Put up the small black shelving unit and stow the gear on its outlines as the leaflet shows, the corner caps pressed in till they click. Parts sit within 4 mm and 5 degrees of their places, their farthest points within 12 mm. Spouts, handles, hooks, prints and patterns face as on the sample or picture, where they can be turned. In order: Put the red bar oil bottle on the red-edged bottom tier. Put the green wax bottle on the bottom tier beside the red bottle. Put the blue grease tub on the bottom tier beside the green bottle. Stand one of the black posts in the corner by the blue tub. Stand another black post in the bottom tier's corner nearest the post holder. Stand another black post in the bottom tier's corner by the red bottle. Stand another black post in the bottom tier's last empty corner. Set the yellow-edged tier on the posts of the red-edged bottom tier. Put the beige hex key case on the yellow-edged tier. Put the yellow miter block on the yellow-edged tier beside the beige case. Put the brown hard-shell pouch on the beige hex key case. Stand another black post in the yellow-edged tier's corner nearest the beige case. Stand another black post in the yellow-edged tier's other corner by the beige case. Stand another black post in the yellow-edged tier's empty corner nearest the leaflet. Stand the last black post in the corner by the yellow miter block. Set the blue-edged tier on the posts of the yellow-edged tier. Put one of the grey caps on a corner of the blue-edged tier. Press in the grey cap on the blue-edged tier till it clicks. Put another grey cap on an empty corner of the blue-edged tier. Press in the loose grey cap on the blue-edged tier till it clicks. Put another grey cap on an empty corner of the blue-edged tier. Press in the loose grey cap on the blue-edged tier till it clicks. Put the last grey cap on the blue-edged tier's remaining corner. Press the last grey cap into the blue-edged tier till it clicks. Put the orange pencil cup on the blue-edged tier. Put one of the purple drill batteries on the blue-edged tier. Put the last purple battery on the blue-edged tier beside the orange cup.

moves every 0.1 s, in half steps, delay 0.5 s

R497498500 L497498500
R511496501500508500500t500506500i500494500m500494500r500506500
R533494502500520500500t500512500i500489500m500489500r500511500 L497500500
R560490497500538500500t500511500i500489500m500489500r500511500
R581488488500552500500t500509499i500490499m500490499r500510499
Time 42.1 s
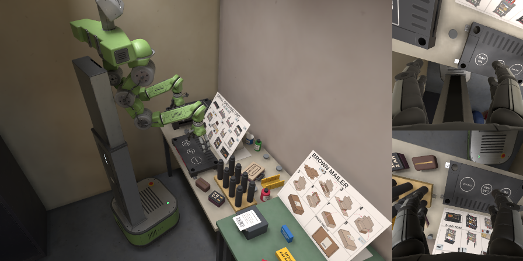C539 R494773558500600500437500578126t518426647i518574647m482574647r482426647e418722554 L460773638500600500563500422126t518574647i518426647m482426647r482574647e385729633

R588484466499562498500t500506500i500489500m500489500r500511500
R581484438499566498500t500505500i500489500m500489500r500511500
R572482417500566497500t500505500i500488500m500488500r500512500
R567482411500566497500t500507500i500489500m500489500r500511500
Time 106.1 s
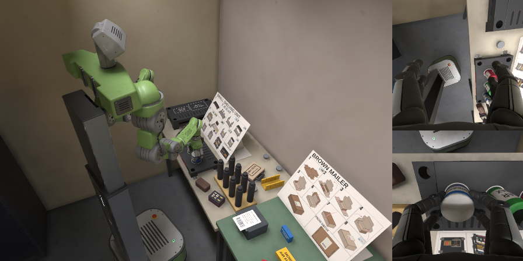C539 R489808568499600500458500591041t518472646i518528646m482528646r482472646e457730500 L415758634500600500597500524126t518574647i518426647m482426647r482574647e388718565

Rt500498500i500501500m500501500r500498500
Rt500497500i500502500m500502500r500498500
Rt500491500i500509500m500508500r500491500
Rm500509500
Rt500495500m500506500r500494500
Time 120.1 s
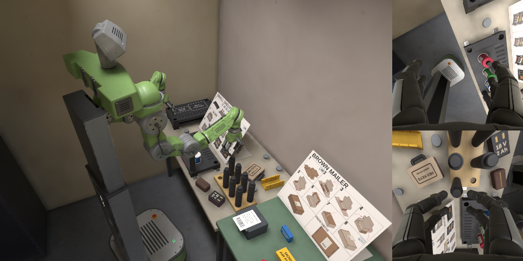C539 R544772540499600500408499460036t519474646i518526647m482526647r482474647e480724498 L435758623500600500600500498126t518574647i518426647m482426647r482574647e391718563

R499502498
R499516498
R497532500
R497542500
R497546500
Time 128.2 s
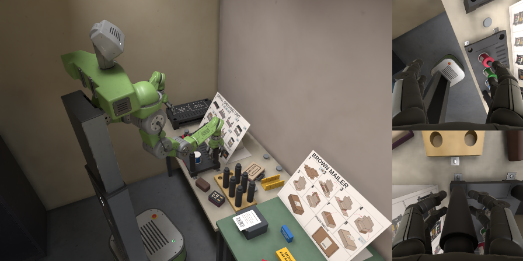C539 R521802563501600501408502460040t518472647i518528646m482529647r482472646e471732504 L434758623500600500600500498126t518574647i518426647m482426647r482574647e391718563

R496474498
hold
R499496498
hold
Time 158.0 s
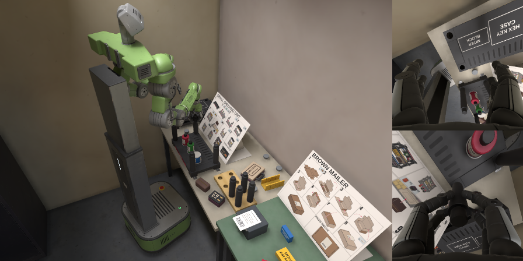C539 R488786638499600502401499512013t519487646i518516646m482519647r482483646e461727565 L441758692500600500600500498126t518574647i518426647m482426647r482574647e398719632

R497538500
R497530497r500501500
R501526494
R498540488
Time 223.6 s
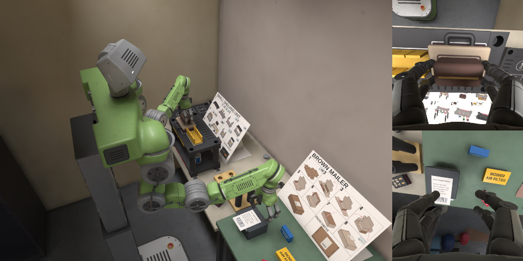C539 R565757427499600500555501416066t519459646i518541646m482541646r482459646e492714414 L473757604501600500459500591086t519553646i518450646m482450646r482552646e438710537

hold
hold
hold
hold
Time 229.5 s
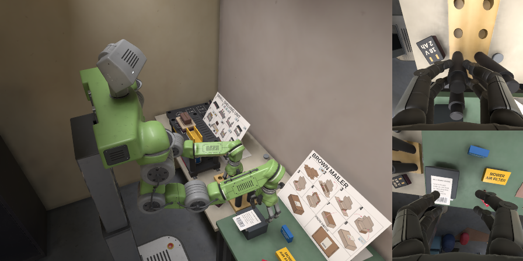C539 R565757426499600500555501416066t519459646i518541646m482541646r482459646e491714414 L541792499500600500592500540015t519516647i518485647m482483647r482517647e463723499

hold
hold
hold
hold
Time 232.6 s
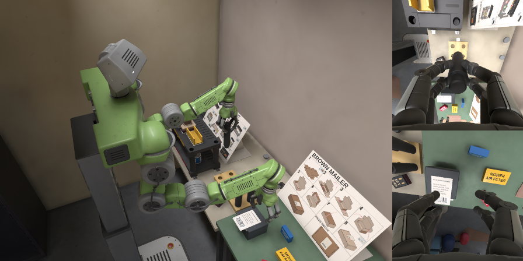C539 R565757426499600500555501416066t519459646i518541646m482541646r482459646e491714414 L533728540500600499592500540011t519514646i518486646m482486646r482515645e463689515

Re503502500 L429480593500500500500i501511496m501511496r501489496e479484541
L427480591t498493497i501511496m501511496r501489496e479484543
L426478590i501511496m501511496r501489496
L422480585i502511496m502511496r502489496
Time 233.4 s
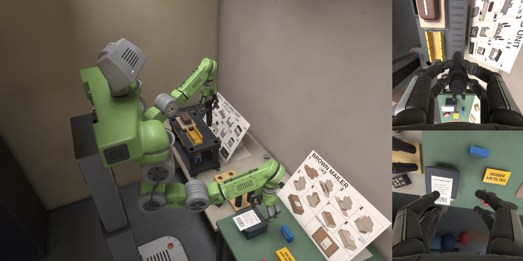C539 R565757427499600500555501416066t519459646i518541646m482541646r482459646e491714414 L508720581501600499592499540011t519514646i518486646m482486646r482515645e455684532

L399476557i502511496m502511496r502489496
L398478553i502511496m502511496r502489496
L396484550i502511496m502511496r502490496
L397494548i502511496m502511496r502490496e460496527
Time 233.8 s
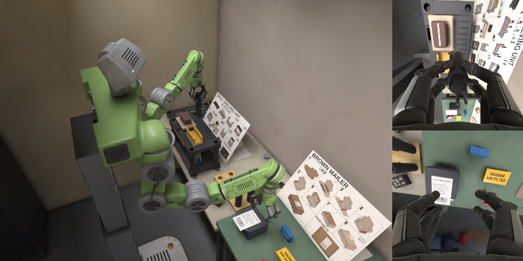C539 R565757427499600500555501416066t519459646i518541646m482541646r482459646e491714414 L492716599502600499592499539011t519514646i518486646m482486646r482515645e449680540

L408524542i502511496m502511496r502490496
L424558534i502511496m502511496r502489496
L453588521i502511496m502511496r502489496
L478602508i502511496m502511496r502490496
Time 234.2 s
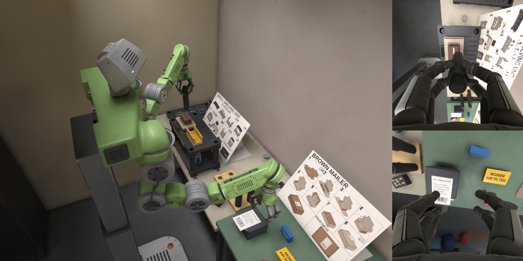C539 R565757427499600500555501416066t519459646i518541646m482541646r482459646e492714414 L472712612502600499592498539011t519514646i518486646m482486646r482515645e441676546

L494590499i502511496m502511496r502490496
L501566494i502511496m502511496r502490496
L501540494i502511496m502511496r502490496
L499522496i502511496m502511496r502490496
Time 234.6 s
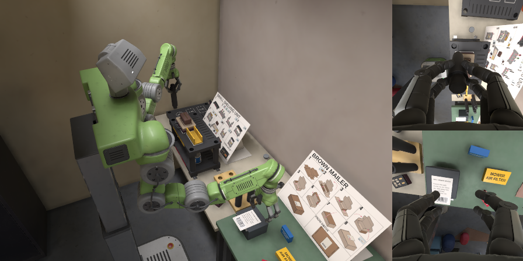C539 R565757427499600500555501416066t519459646i518541646m482541646r482459646e492715414 L453716621502600499592498539011t519514646i518486646m482486646r482515645e433679552

L499508498i502511496m502511496r502490496e502504499
L499502498i502511496m502511496r502490496e501498502
Li502511496m502511496r502490496e501498502
Li502511496m502511496r502490496
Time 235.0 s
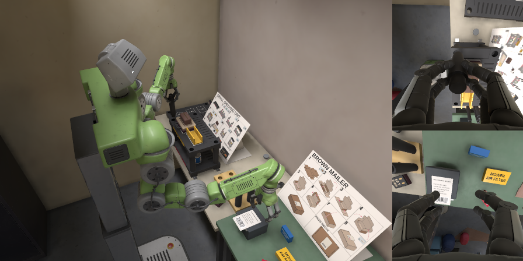C539 R565757427499600500555501416066t519459646i518541646m482541646r482459646e492715414 L451735623502600499592499539011t519514646i518486646m482486646r482515645e432694551

Li502511495m502511496r502490496
Li502511495m502511496r502490496
Li502511496m502511496r502490496
Lt499492497i502510496m502511496r502489496
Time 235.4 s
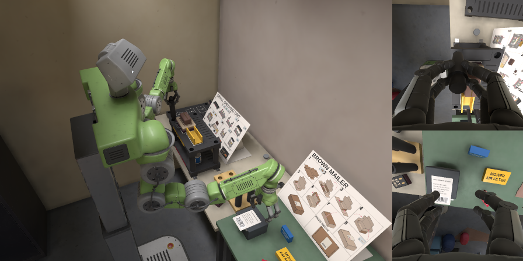C539 R565757427499600500555501416066t519459646i518541646m482541646r482459646e492714414 L451738623502600499592499539011t519514646i518486646m482486646r482515645e432696551

L499496496i502510496m502511496r502489496
L499496493i502511496m502511496r502489496
Li502511496m502511496r502490496
Li502511496m502511496r502490496
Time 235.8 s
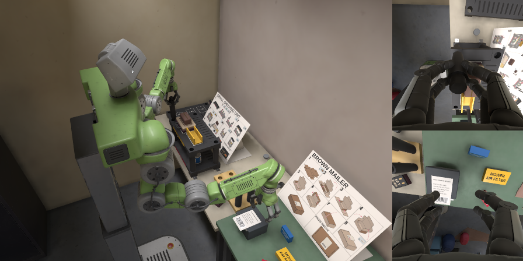C539 R565757427499600500555501416066t519459646i518541646m482541646r482459646e492714414 L451738623502600499592499539011t519514646i518486646m482486646r482515645e432696551

Li502511496m502511496r502489496
Li502511496m502511496r502489496
L499502496i502511496m502511496r502490496
L498506494501500502500i502511496m502511496r502490496
L496512493i502511496m502511496r502490496
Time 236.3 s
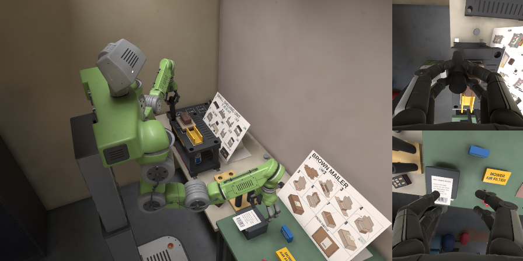C539 R565757427499600500555501416066t519459646i518541646m482541646r482459646e492714414 L451738622502600499592499539011t519514646i518486646m482486646r482515645e432696550

L496512495501500502500i502511496m502511496r502489496
L497514497i502511496m502511496r502489496
L497516497i502511496m502511496r502490496
L499516496i502511496m502511496r502490496
L499516496498500501500i502511496m502510496r502490496
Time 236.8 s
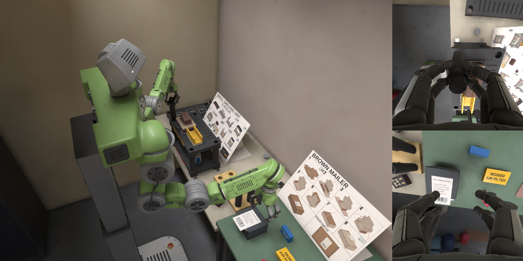C539 R565757427499600500555501416066t519459646i518541646m482541646r482459646e492714414 L451739622501600500592499539011t519514646i518486646m482486646r482515645e432697550

Li502511496m502510497r502490497
Li502511496m502510497r502490497
Li502511496m502510497r502490497
L499512498t500496498i501505498m501505498r501495498
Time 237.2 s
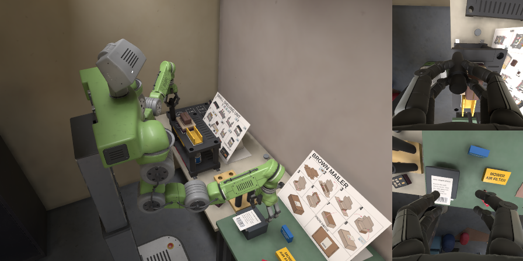C539 R565757426499600500555501416066t519459646i518541646m482541646r482459646e492714414 L450741622501600501592499539011t519514646i518487646m482486646r482515645e432698549

L497504497t500501500i500500501m500501500r500499500
L497502497i500499500m500499500r500501500
Lt499502500i500499500m500498500r500502500
Lt499502500i500498499m500498500r500502500
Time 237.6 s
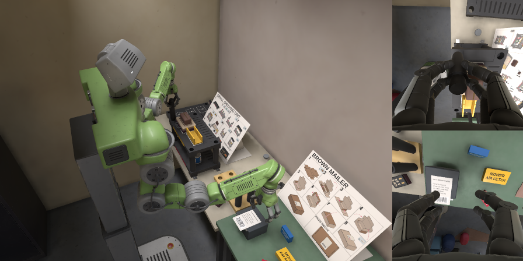C539 R565757426499600500555501416066t519459646i518541646m482541646r482459646e492714414 L450741622500600501592499539011t519514646i518487646m482486646r482515645e432699549

L497502497t500503500i500498500m500498500r500502500
L497512497t500510500i500490500m500491500r500510500
L499528496t500513500i500486500m500487500r500514501
L501542494t500509500i500490500m500491500r500511501
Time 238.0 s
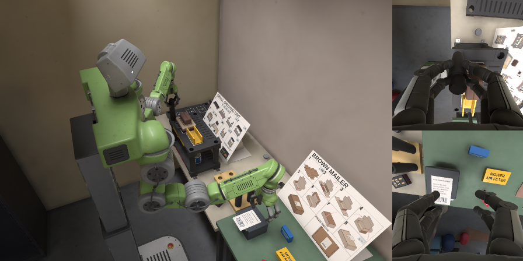C539 R565757427499600500555501416066t519459646i518541646m482541646r482459646e492714414 L450741622500600500592500539014t519515646i518485646m482484646r482516645e432698549

L502550496t500503501r500503501
L500548497i500500501
L497538497r500498500
L497530497
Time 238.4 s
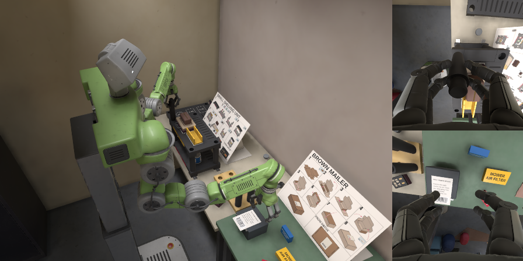C539 R565757427499600500555501416066t519459646i518541646m482541646r482459646e492714414 L450744622500600499592500539028t519523646i518479646m482478646r482523645e432699549

L499530496
L498544491
L497560490
L495564488
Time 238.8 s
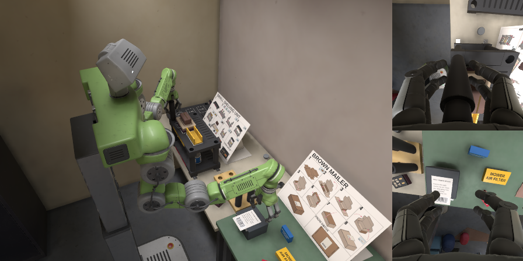C539 R565757427499600500555501416066t519459646i518541646m482541646r482459646e492714414 L451754621500600499592500539041t519528647i518472647m482472646r482529647e432705548

L496556493
L497534497
L497512503
L499492506
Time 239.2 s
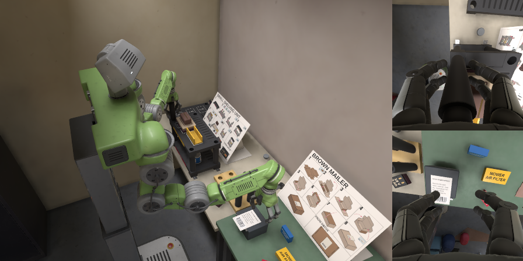C539 R565757426499600501555501416066t519459646i518541646m482541646r482459646e492714414 L451756621501600502592499539040t519528647i518472647m482472646r482528646e432707548

L499474506
L497464503
L497466497
L496480493
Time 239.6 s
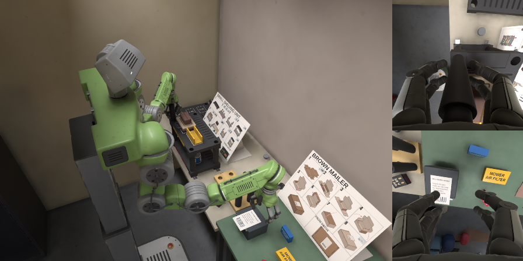C539 R565757426499600501555501416066t519459646i518541646m482541646r482459646e492714414 L451758620500600502592499539040t519528647i518472647m482472646r482528646e432709547

L498490494
hold
hold
hold
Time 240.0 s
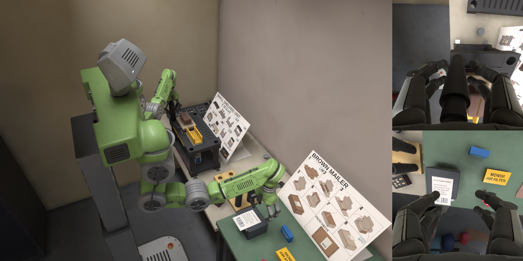C539 R565757427499600500555500416066t519459646i518541646m482541646r482459646e492714414 L451754622500600500592500539040t519528647i518472647m482472646r482528646e432706548

hold
L499510496
L498522494
L498528494
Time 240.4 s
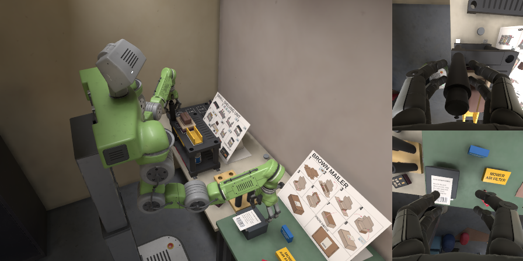C539 R565757426499600500555501416066t519459646i518541646m482541646r482459646e492714414 L450752621500600500592500539040t519528647i518472647m482472646r482528646e432705548

L499524496
L500518500
L499512506
L498512504
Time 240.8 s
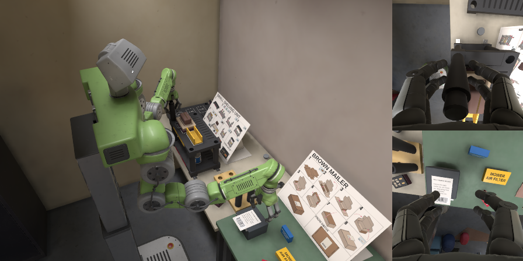C539 R565757427499600500555501416066t519459646i518541646m482541646r482459646e492714414 L451753621500600499592500539040t519528647i518472647m482472646r482528646e432705548

L498512501500500500500
L499508498
L497502500
L497484500
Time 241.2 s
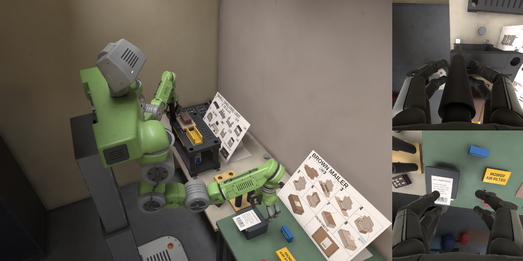C539 R565757427499600500555501416066t519459646i518541646m482541646r482459646e492714414 L451758621500600500592500539040t519528647i518472647m482472646r482528646e432708548

L499468498
L499466498
L497476497
L497488497
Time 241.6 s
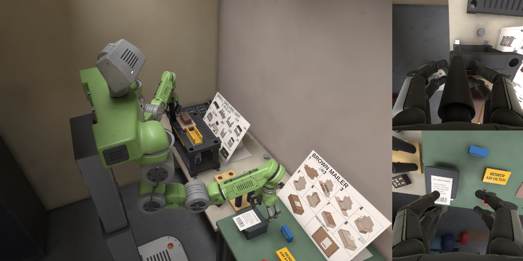C539 R565757426499600500555501416066t519459646i518541646m482541646r482459646e492714414 L451758622501600501592499539040t519528647i518472647m482472646r482528646e432708548

hold
hold
hold
hold
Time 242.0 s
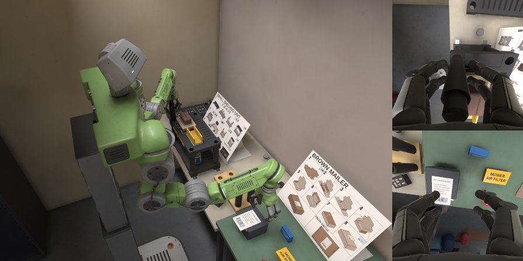C539 R565757427499600500555501416066t519459646i518541646m482541646r482459646e492714414 L451753622500600500592500539040t519528647i518472647m482472646r482528646e432706549

L499514493
L500530490
L499534493
L499524498
L498514501
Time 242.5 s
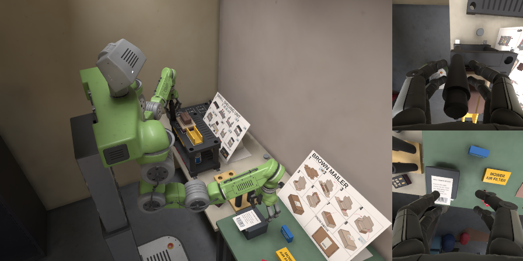C539 R565757427499600500555501416066t519459646i518541646m482541646r482459646e492714414 L451752622500600500592500539040t519528647i518472647m482472646r482528646e432705549

L499512498
L499508498
L497500500498500501500
L497484500
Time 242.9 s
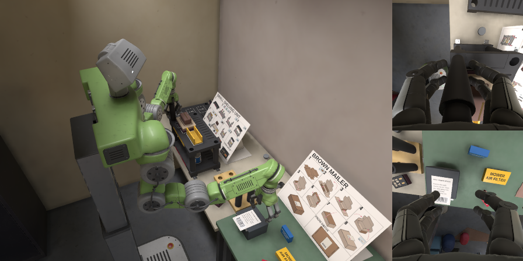C539 R565757427499600500555501416066t519459646i518541646m482541646r482459646e492714414 L451757622500600500592500539040t519528647i518472647m482472646r482528646e432708548

L499468498
L499464498
L499476496
L499488496
